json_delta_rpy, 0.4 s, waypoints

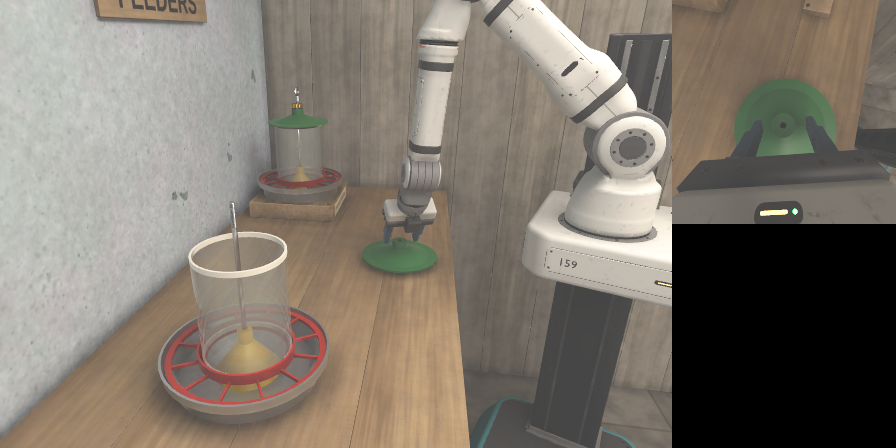R 67 -417 842, -39 -35 -85, -67 75 0, 62. Base. Camera 1032 21 1296, -78 -51 -37, -54 84 -1

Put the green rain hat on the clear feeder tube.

{"arm": {"position": {"x": -3.6, "y": -3.9, "z": -11.5}, "rotation": {"roll": -0.1, "pitch": 0.0, "yaw": 0.0}, "grip": 0.23}, "base": {"forward": 0.1, "left": 0.0, "turn_left": 0.0}}
